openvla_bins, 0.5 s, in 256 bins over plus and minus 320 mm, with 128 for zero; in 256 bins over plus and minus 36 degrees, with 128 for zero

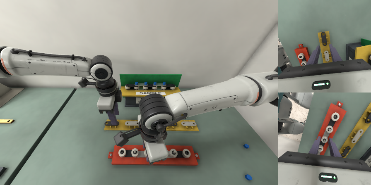R 34 230 398, 0 73 68, -25 -66 71, 36. L -111 117 482, 0 74 68, 1 -68 74, 42. Base. Camera 485, 0 -74 -68

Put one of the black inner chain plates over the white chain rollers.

142 113 124 127 134 134 84 138 128 128 128 128 128 84 128 128 128
